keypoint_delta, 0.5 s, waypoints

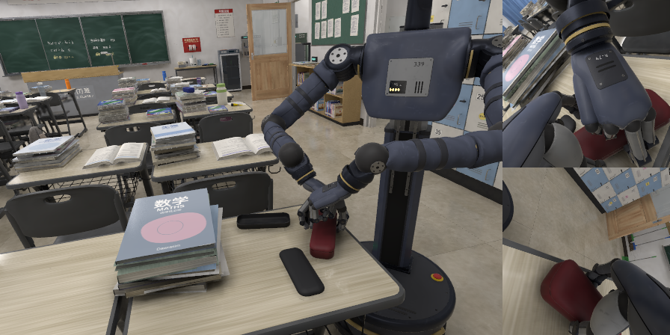R 177 487 732, -11 93 -36, 96 0 -29, 53, tips 15 12 125, 24 80 125, 6 80 125, -10 43 56, -22 42 51. L 162 452 685, 2 100 1, 96 -1 -28, 73, tips 15 -3 124, 24 -91 125, 6 -91 125, -10 -40 66, -21 -39 60. Camera 1267, -2 38 93, 100 7 0

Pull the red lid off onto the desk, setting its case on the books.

R500500500514500496486500504t504548484i498474494m499474491r500500500l501499501 L501522499496501501505500499t500500500i500500500m500500500r500500500l500500500
